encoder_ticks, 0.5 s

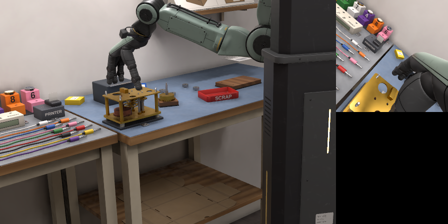R joints -65 4 109 -18 -80 29, 335 443 134, 0 0 -100, 83 56 0, 115, tips 20 -13 148, 28 125 149, 5 126 150, -16 118 147. Torso joints 809. Base. Camera -1268 537 510, 95 -14 -29, -15 -99 -4
1304,2090,3284,1838,1135,2382,115,20,-13,148,28,125,149,5,126,150,-16,118,147,809,0,0,2048

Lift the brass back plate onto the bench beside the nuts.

1305,2080,3260,1836,1169,2392,115,20,-12,148,28,125,149,5,125,150,-16,126,146,809,0,0,2048
